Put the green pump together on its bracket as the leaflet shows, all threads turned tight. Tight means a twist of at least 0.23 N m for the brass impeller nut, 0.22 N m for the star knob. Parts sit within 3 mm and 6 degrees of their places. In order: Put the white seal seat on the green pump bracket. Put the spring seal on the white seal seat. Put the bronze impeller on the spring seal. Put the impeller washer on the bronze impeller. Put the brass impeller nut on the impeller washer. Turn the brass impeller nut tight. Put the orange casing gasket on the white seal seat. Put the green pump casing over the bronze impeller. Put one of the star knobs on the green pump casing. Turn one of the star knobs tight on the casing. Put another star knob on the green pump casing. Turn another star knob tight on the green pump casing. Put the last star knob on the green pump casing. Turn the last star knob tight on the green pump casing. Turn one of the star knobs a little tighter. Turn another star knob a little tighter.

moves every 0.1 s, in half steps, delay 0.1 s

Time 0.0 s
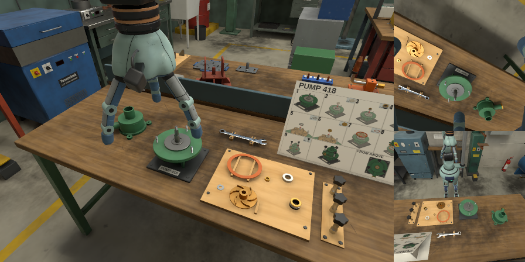C537 R481555334500600500410500543142t500418647i571541647m429541647e456500251

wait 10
B503501500
B512504500
B523508500
B534512500
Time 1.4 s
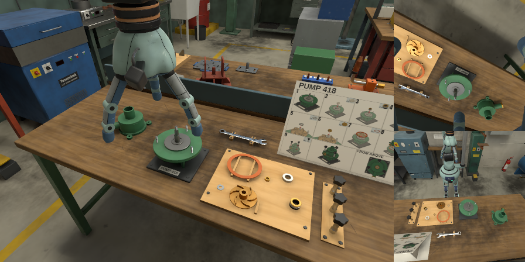C537 R481555336500600500410500543142t500418647i571541647m429541647e456500253

B544515499
B551517499
B556519500
B560520500
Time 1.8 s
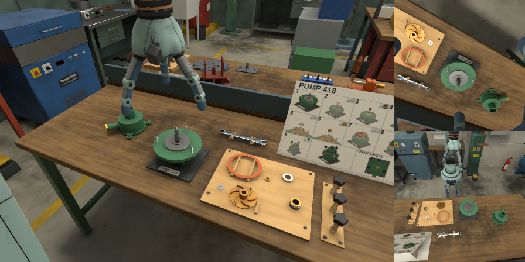C537 R484555355500600500410500543142t500418647i571541647m429541647e458500272

B560520499
B561520499
B555519500
B549517500
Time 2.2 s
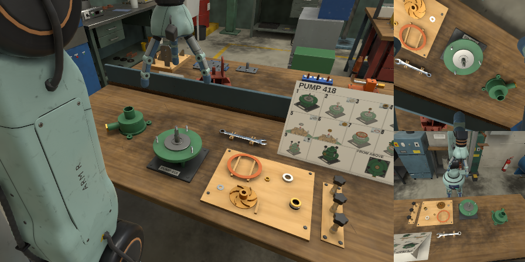C537 R488556387500600500410500544142t500418647i571541647m429541647e462500300

B542514500
B532511500
B522508500
B511504500
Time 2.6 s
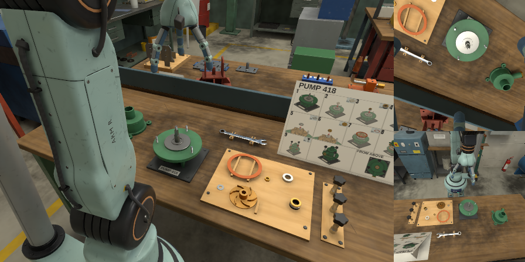C537 R490556405500600499410500544142t500418647i571541647m429541647e464500321

hold
hold
hold
hold
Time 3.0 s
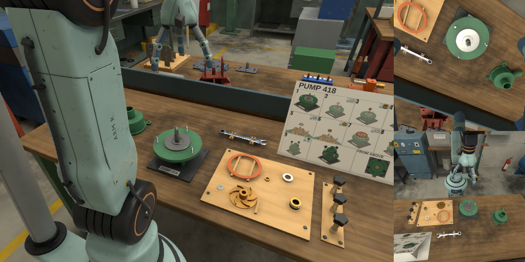C537 R490555406500600500410500544142t500418647i571541647m429541647e464500323

hold
hold
hold
R511490498t500507500i494497500m506497500
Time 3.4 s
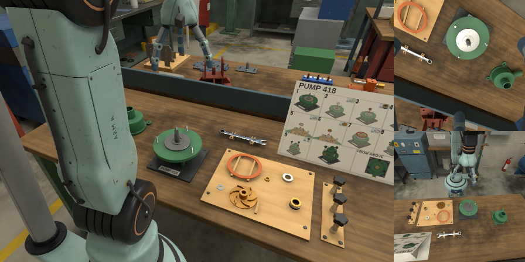C537 R490555406500600500410500544142t500418647i571541647m429541647e464500323

R525488496t500512500i490494500m510494500
R546518491t500511500i490494500m510494500
R565552488t500509499i491495499m509495499
R578572484t500506500i491495500m509495500
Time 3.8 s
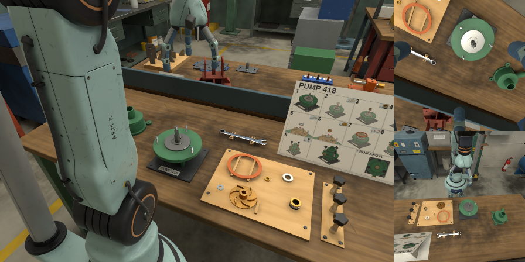C537 R498558405500600500410500544123t500430647i560535647m440535647e464500324

R584580483t500505500i490495500m510495500
R586582483t500505500i490494500m510494500
R588582484t500507500i490494500m510494500
R590586482500502498500t500508500i490494500m510494500
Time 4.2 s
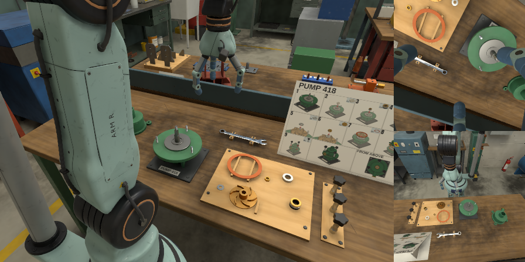C537 R516575401499600500410499544100t500438647i549528647m451528647e466501329

R588584482t500508500i490494499m510494499
R588584482t500508500i490494494m510494494
R590586482t500508500i490494490m510494490
R590586484t500509500i490494488m510494488
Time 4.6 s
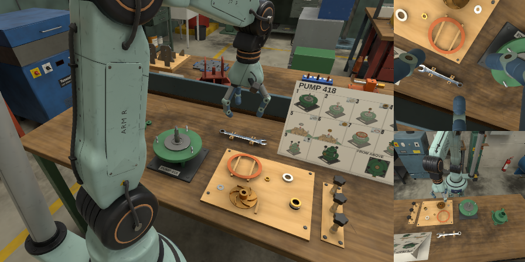C537 R535594397499600500410499544074t500448647i536521643m464521643e475503338

R590584484t500511495i496498494m504498494
R590584482t500512491i497498495m503498495
R590584482t500511489
R590584484t500510493i496498497m504498497
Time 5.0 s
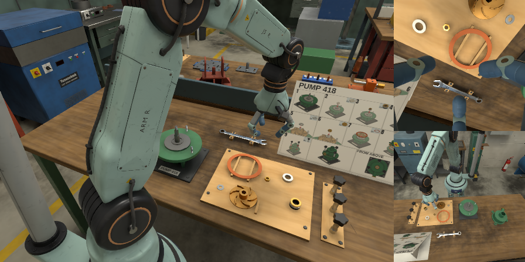C537 R552610393499600500410499544055t500460642i529517635m471517635e489510347

R587584486t500512498i487493493m513493493
R581592485500502498500t500499501i501500500m499500500
R571596487t500499497i503501501m497501501
R554602490t500496497i507504503m493504503
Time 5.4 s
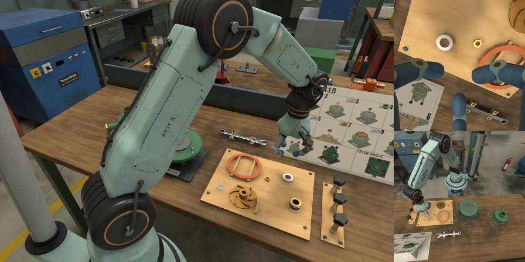C537 R573632389499600500411499545039t500470637i523513630m477513630e507521353

R539604494
R520584499t500499499
R508560501t500500499
R502530500
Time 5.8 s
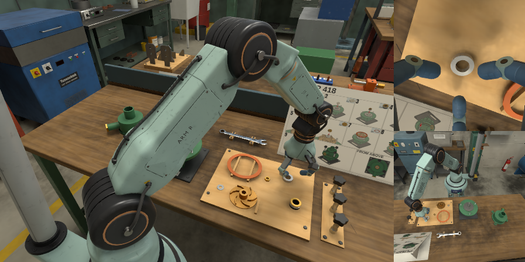C537 R580652388499600500411499545048t500468633i528516632m472516632e520533357

hold
hold
hold
R493512503
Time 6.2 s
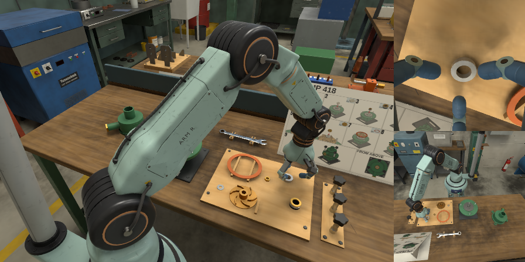C537 R581654388500600500411500545048t500468632i528516632m472516632e521535358

R487526504
R491532505500498500500
R498530502
R500516500
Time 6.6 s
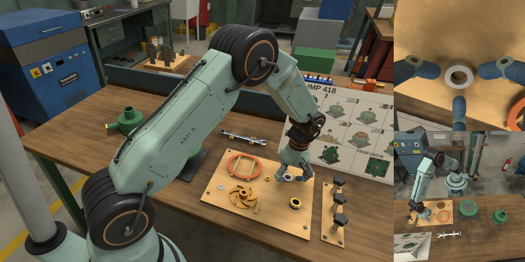C537 R579659388500600500410500544048t500468632i528516632m472516632e522536360

hold
hold
R500500500
Rt500505500i495497500m505497500
Rt500511500i490494500m510494500
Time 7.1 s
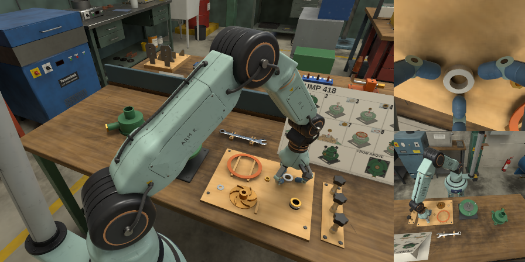C537 R579661388500600500410500544048t500468632i528516632m472516632e523537360

Ri490494500m510494500
Rt500505500i496498500m504498500
Rt500499499
Rt500501498i496498497m504498497
R500502500t500504498i493496496m507496496
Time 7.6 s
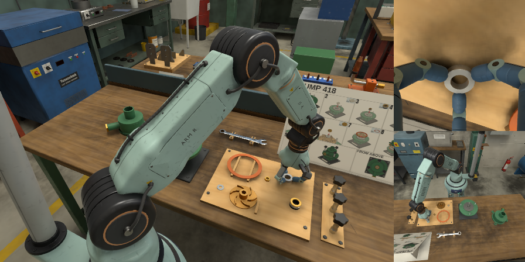C537 R579661388500600500410500544032t500476633i521512633m479512633e523537360

Rt500505498i493496496m507496496
R500498500
R500486500
R500470500
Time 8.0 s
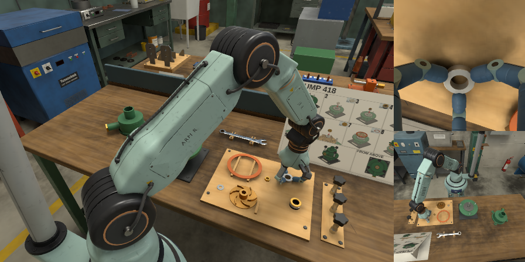C537 R579661388500600500410500544030t500477632i520511632m480511632e523537360

R494448501500502500500
R483430503500506500500
R462420512500508500500
R436422520500510500500
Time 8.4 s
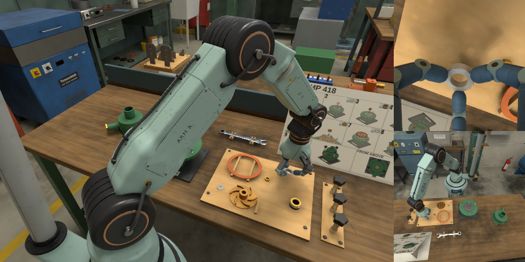C537 R577650389500600500411500546029t500477632i520511632m481511632e518531358

R411434526500512500500
R396452532500514500500
R389462535500514502500
R385466536500516502500
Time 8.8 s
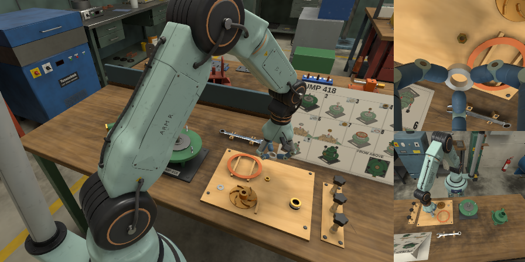C537 R559636394501600501416501554029t500477632i519511632m481511632e502519355

R383468536500516502500
R385468536500516502500
R385466536500516502500i495495496m505497497
R385466536500516502500
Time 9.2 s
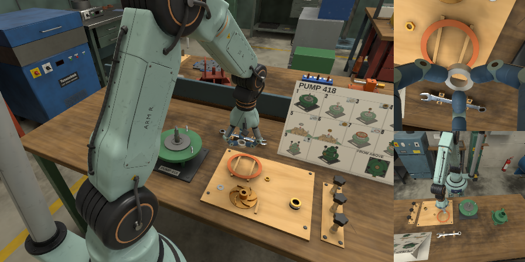C537 R537629401501600500422501563029t500477632i519511632m481511632e487511352

R385466536500516502500
R387466536501514504500
R385466536501514504500
R385466536500514502500
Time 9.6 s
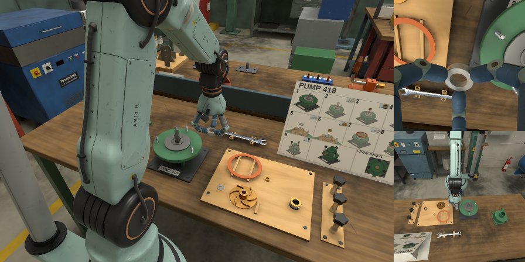C537 R512621409502600500430501572029t500476633i520511632m481510632e475506347

R389472535500512502500
R404482531500510502500
R436506522500508502500
R466528513
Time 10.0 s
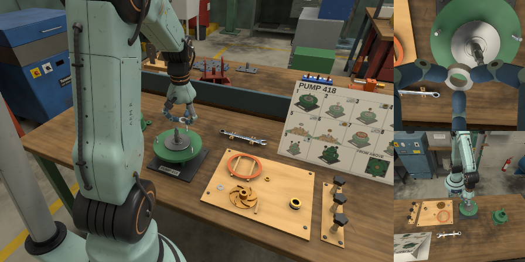C537 R487614416501600500438501578029t500476633i520511632m481510632e470505345

R487524506t500504497i496496498m503498499
R496510501502500502500t500503497i497496498m502499499
hold
hold
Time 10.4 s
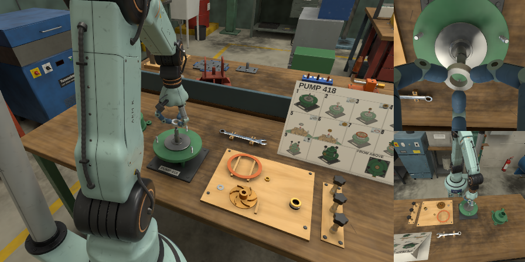C537 R481618419500600500440500580029t500476632i520511632m481510632e469506348

R498504500500502486500
R496512501500502474500
R493520503502500478500
R495532503502500486500
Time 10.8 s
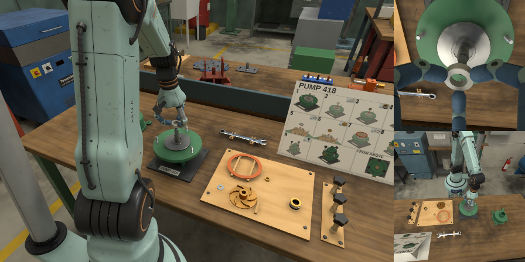C537 R480619419510600500441506580029t500476632i520510632m481510632e468506348

R500542500
R502548500
R500550500
R500546500500500500500
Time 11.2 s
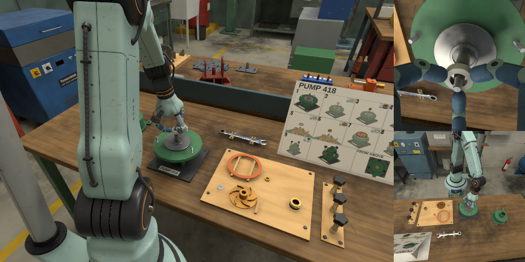C537 R480628419516599501441509580029t500476632i520510632m481510632e468508354

R500536500
R500520500
R500508498
hold
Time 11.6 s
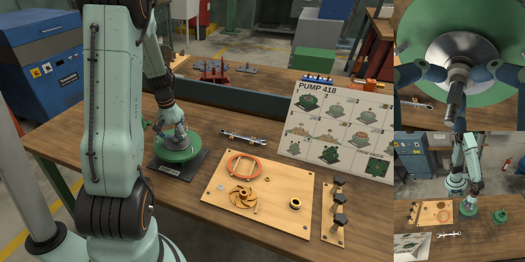C537 R480636419516599501441509580029t500476632i520510632m481510632e468510359

R500500500
hold
R500502500
R500506500
R500508500
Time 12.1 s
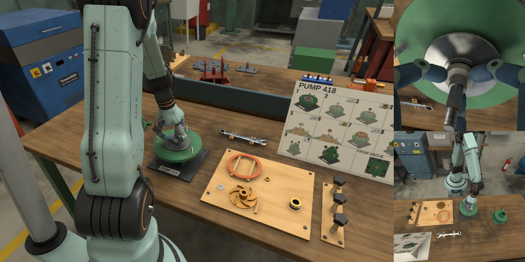C537 R480637419516599501441509580029t500476632i520510632m481511632e468510359

R500510500500502500500i497497498m501498499
hold
R500502500
R500500500
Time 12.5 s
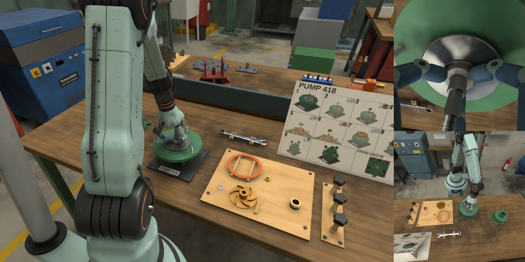C537 R480638419516599501442509581029t500476632i520510632m481510632e468511361

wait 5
Rt500502499i498498499m501499500
Rt500501500i499500500m501500500
Rt500498500i502501500m498501500
Rt500496500i504502500m496502500
Rt500493500i507504500m493504500
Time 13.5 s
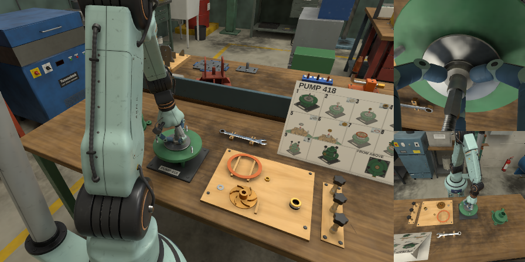C537 R480638419516599501442509581030t500476632i520511632m480510632e468511361

Rm494504500
Ri504503501m496503501
Rt500499501
hold
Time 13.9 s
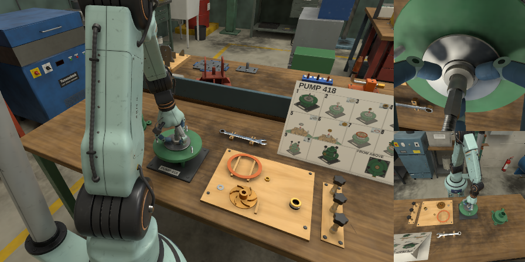C537 R480638419516599501442509581044t500469632i526514632m474514632e468511361

R500498500m500501500
R500486500
R500460500
R500430498
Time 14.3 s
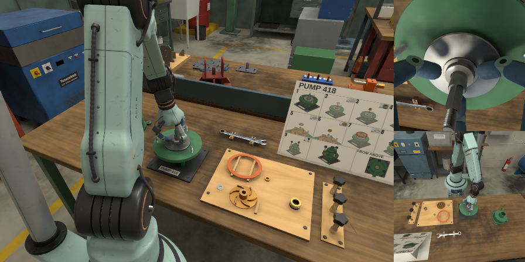C537 R480636419516599501442509581046t500469633i527515633m473515633e468510360

R503402496
R516398490500500502500
R538418478499500504500
R563458463499500504500
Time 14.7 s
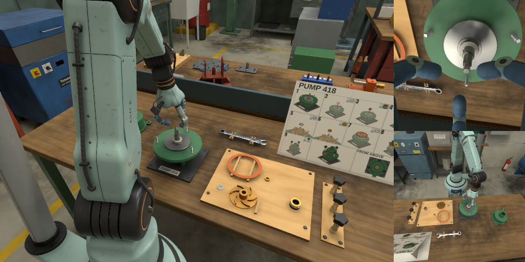C537 R483616417515599501442508581046t500469633i527515633m473515633e468505346

R583498451499500504500
R596528445
R600540443498502502500
R603546442497502504500
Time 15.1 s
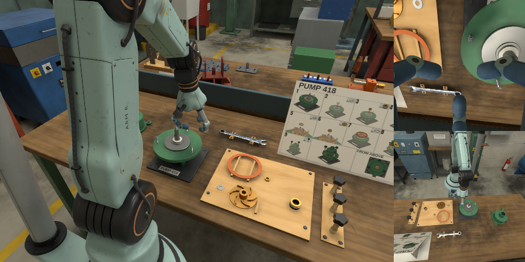C537 R501616406512599501442506581046t500469633i527515633m473515633e469503339

R603546442499500504500
R601546441499500504500
R599546441
R603546440500502502500
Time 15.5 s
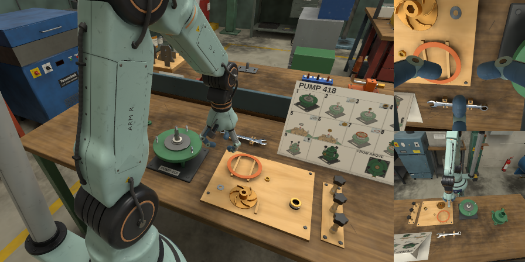C537 R523626393507600501442504581046t500469633i527515633m473515633e476505342

R602546444499502504500
R603548442
R601546441498500502500
R601546439498500502500
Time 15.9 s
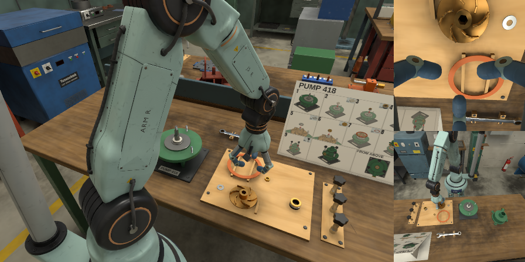C537 R546636380504600501442502582046t500469633i527515633m473515633e490510347

R601546441500500502500
R600546443500500502500
R598544445498500502500
R583542453498502502500
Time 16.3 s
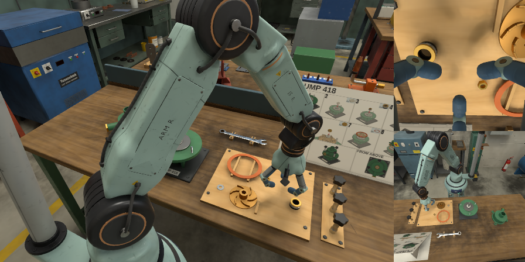C537 R565645369501600501442500582046t500469633i527515633m473515633e508519348

R556540466
R529530484
R511514496500500498500
R502504498
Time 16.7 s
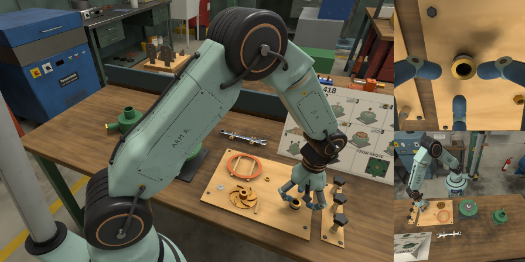C537 R578654361500600500443500582046t500469633i527515633m473515633e520527346

hold
hold
R491514503500498500500
R485526504
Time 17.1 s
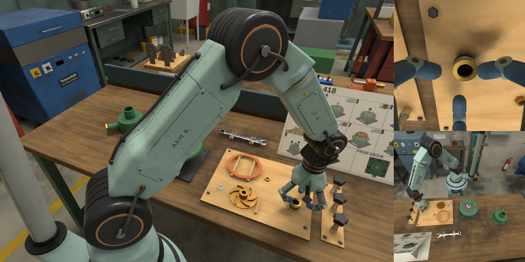C537 R578654361500600500443500582046t500469633i527515633m473515633e520527346

R491534503
R498534500
R500522500
hold
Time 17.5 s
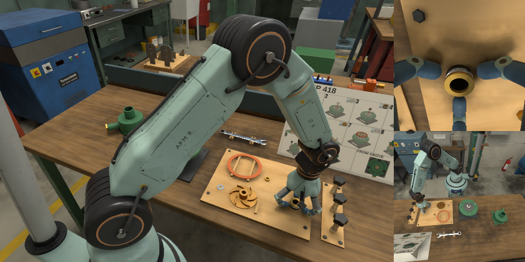C537 R576661361500600500442500582046t500469633i527515633m473515633e522530348

hold
hold
Rt500511500i489494500m510494500
hold
Rt500513500i489494500m510494500
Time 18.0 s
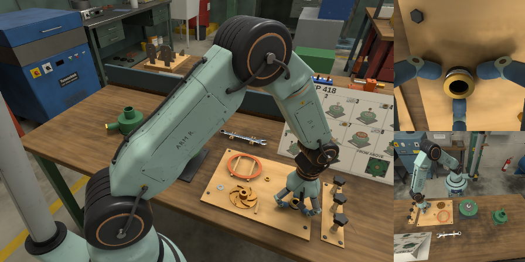C537 R576661361500600500442500582042t500471633i525514633m475514633e523530348

Rt500499499i499500499m501500499
Rt500500497i497499496m503498496
hold
R500494500t500504498i495497497m505497497
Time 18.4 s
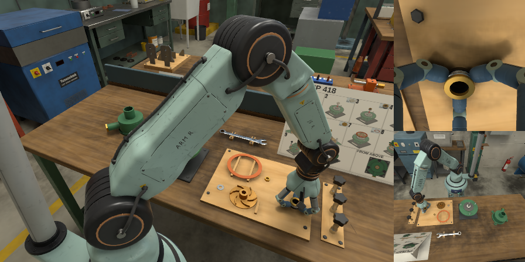C537 R576661361500600500442500582028t500477632i519511632m481511632e523530348

R500480500t500505499
R498468502i495497498m506497498
R491458505t500505498i494496497m506496497
R471454516t500505497i493495496m507495496
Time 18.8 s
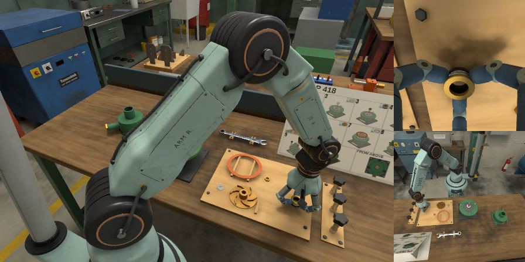C537 R576658361500600500442500582027t500478632i518511632m482511632e521528347

R440452535t500506497i492495496
R417454551m508494496
R404454557
R402456557
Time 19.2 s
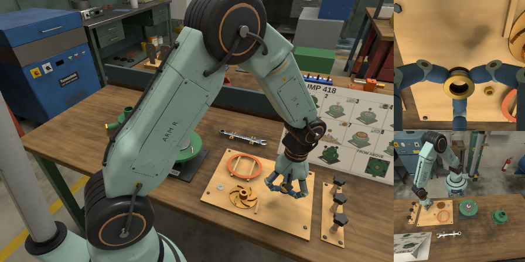C537 R567648367501600500442500582026t500478632i518510632m482511632e509519348

R401456559
R401456559
R399456559
R402458557
